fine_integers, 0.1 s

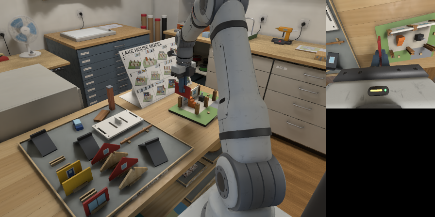R 552 -322 141, 0 1 -100, 4 -100 -1, 5. Base. Camera -56 345 585, 63 -57 -52, -67 -74 1
55168,-32176,14096,-31328,-561,22,522,0,0,0

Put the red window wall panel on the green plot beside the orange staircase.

54761,-36017,12497,-31323,-2250,19,22,4,0,0
